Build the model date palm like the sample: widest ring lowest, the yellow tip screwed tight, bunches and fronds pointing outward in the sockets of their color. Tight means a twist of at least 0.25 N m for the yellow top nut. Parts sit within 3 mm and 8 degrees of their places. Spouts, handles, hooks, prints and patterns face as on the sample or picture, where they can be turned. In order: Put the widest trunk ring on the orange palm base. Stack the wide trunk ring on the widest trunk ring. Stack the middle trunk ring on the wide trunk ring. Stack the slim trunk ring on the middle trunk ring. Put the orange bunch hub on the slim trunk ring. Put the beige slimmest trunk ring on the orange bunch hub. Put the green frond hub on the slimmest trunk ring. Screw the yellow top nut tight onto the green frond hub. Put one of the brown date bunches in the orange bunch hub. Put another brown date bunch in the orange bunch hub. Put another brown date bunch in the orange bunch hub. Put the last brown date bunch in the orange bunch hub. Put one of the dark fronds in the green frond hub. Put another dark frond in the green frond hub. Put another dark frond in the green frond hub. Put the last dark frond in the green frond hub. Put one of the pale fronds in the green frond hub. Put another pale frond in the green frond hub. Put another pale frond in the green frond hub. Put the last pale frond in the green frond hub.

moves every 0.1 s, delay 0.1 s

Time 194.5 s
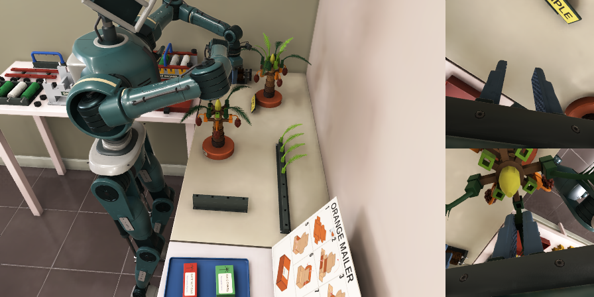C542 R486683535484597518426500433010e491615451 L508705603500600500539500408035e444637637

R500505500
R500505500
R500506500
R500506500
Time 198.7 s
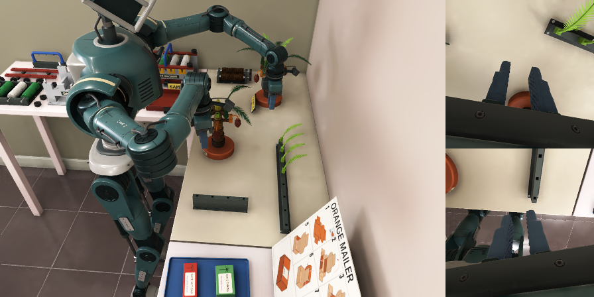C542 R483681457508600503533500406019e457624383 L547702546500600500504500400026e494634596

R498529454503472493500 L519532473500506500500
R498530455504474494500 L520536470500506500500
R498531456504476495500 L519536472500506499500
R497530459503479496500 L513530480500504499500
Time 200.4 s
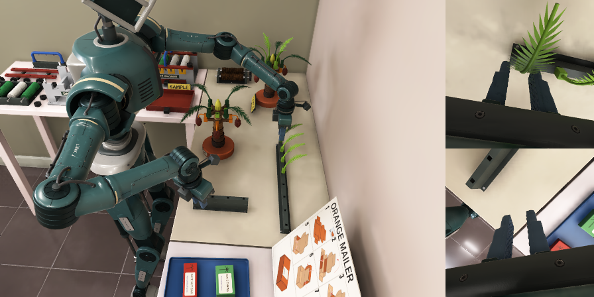C542 R482705426515597519579500439019e415638370 L558728531499600500492500400026e500650572

hold
hold
L500500500500500500474
hold
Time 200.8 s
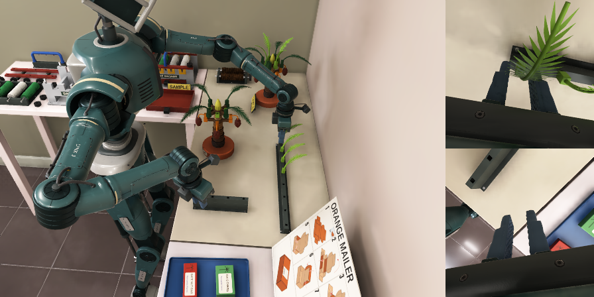C542 R482705426515597519579500439019e415638370 L558730531500600500492500400025e500651571

hold
hold
hold
hold
L501492500
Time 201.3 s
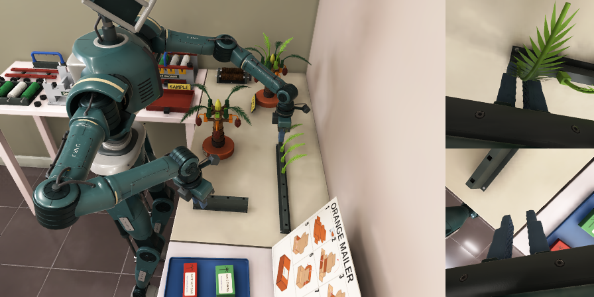C542 R482705426515597519579500439019e415638370 L558730531500600500492500400010e500651571

L500483500
L495474503
L487468505
L478462507
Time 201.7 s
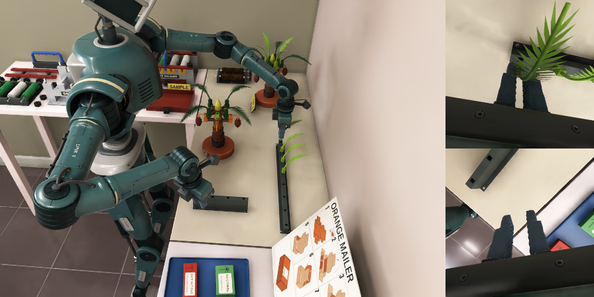C542 R482705426515597519579500439019e415638370 L556722532500600500492500400010e500645578

L470458507e492470536
L465457506e489470534
L462458503500502501500e489473528
L462460499500512500500e488478525
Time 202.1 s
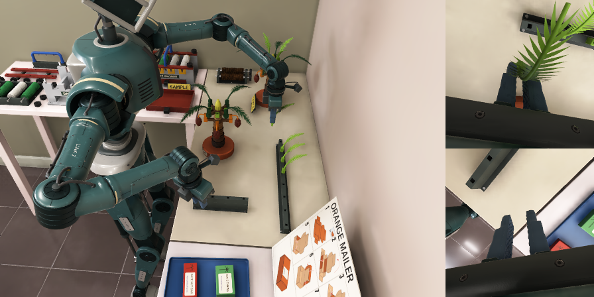C542 R482705426515597519579500439019e415638370 L543704534500600500492500400010e495632592

L463464496500524500500e489479519
L466469494500533500500
L469474493500537499500
L473478492499538499500
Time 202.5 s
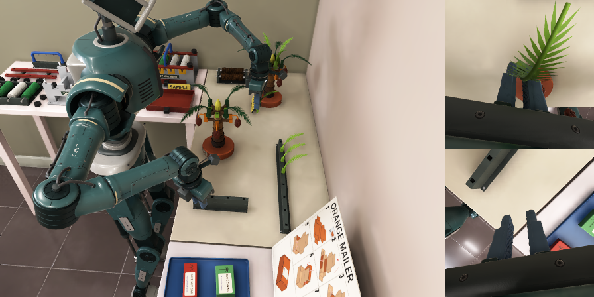C542 R482705426515597519579500439019e415638370 L528689533502600499456500410010e491625599

L475481492499536499500
L480486493499529500500
L485490495499521500500
L489492495499516500500
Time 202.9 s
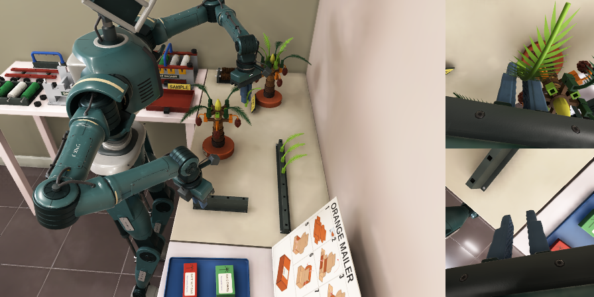C542 R482705426515597519579500439019e415638370 L518682530502600497419500441010e490624601

L489493495500515500500e499494500
L484491493500521500500e499493499
L478488490499527500500e499495500
L469485487498532500500e499495500
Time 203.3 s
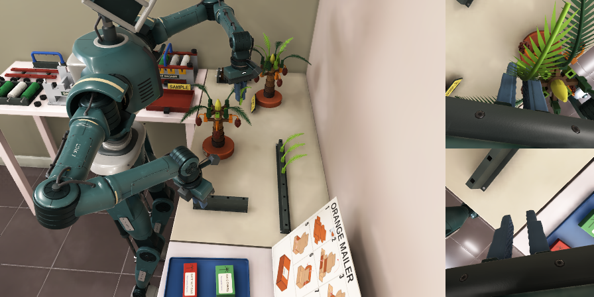C542 R482705426515597519579500439019e415639370 L512678527502600495406500467010e489622601

L462486485498533500500
L463497486499523500500
L470509488500509500500
L481517493500502501500
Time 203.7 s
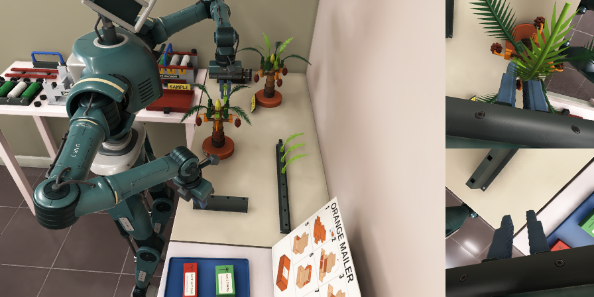C542 R482705426515597519579500439019e415638370 L497675521500600493400500505010e490621599

L492518497
L498511499
L499504500
hold
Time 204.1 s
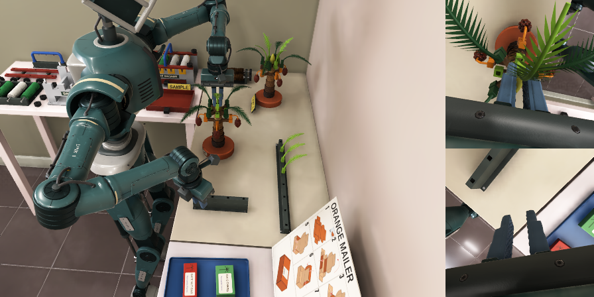C542 R482705426515597519579500439019e415638370 L493681520499600493400499505010e491623598

hold
L501500500
L501502501500500499500
L501504501
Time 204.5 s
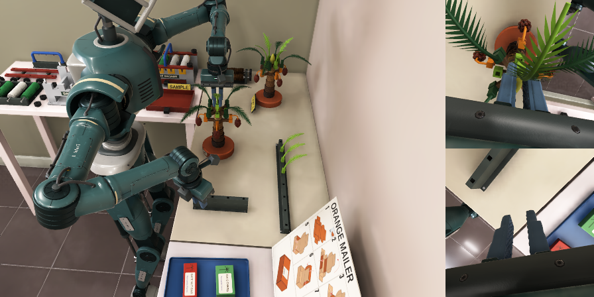C542 R482705426515597519579500439019e415638370 L493681520499600493400500505010e491623598

L500505501
L500505501
L500505501
L500505500
